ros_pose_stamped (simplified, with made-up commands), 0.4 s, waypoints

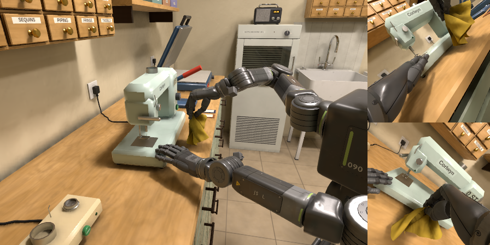R 281 -536 1024, 28 -25 -93, 68 -63 38, 0, tips 14 40 124, 22 50 125, 4 48 126, -12 47 122, -28 49 109. L 423 -407 894, 11 -53 -84, -17 83 -54, 29, tips 55 -104 74, 26 -143 97, 4 -153 102, -18 -144 97, -40 -122 87. Camera 773 150 1358, -51 -77 -39, -83 55 -1
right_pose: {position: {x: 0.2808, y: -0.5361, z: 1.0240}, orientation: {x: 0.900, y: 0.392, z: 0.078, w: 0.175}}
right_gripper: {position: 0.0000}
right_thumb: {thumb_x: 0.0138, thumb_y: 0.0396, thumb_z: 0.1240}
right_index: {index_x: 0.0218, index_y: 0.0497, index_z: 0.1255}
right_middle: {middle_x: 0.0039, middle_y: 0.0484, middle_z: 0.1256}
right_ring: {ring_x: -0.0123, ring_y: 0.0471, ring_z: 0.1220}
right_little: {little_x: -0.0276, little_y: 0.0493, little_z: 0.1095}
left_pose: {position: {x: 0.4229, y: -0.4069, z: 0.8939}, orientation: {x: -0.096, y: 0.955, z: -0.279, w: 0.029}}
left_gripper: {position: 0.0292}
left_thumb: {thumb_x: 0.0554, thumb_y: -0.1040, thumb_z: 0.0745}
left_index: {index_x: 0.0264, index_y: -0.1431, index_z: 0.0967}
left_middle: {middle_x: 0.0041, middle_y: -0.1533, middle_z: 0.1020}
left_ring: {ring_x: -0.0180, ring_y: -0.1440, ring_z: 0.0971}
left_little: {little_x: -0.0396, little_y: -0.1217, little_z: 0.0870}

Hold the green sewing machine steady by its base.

right_pose: {position: {x: 0.2810, y: -0.5365, z: 1.0238}, orientation: {x: 0.900, y: 0.392, z: 0.077, w: 0.175}}
right_thumb: {thumb_x: 0.0213, thumb_y: 0.0798, thumb_z: 0.1004}
right_index: {index_x: 0.0182, index_y: 0.0252, index_z: 0.1126}
right_middle: {middle_x: 0.0052, middle_y: 0.0358, middle_z: 0.1186}
right_ring: {ring_x: -0.0123, ring_y: 0.0479, ring_z: 0.1220}
right_little: {little_x: -0.0275, little_y: 0.0492, little_z: 0.1095}
left_pose: {position: {x: 0.4234, y: -0.4029, z: 0.8790}, orientation: {x: -0.103, y: 0.963, z: -0.247, w: 0.027}}
left_gripper: {position: 0.0146}
left_thumb: {thumb_x: 0.0553, thumb_y: -0.1041, thumb_z: 0.0744}
left_index: {index_x: 0.0257, index_y: -0.1294, index_z: 0.1091}
left_middle: {middle_x: 0.0050, middle_y: -0.1491, middle_z: 0.1067}
left_ring: {ring_x: -0.0177, ring_y: -0.1366, ring_z: 0.1055}
left_little: {little_x: -0.0396, little_y: -0.1229, little_z: 0.0851}
